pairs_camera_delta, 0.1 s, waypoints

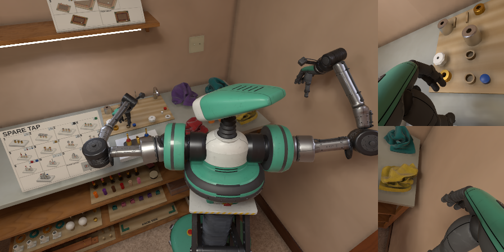R 526 -177 1018, 0 75 66, 2 -66 75, 96, tips 15 -12 123, 21 106 124, 4 106 125, -13 107 122, -28 104 102. L -371 -23 1270, 1 77 64, 81 37 -45, 47, tips 15 -16 124, 24 -78 125, 6 -78 126, -10 -40 66, -22 -39 59. Base. Camera 920, 0 -75 -66

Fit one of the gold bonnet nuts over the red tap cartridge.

R: position x=+0 y=+0 z=+0 rotation rx=+0.0 ry=-0.1 rz=+0.1 thumb thumb_x=+0 thumb_y=+0 thumb_z=+0 | L: position x=-50 y=-1 z=+38 rotation rx=+0.5 ry=-22.5 rz=-18.5 grip=+1 thumb thumb_x=+0 thumb_y=+0 thumb_z=+0 index index_x=+0 index_y=+0 index_z=+0 ring ring_x=+0 ring_y=-1 ring_z=+0 little little_x=+0 little_y=+0 little_z=+0 | base forward=+0 left=+0 turn_left=+0.0
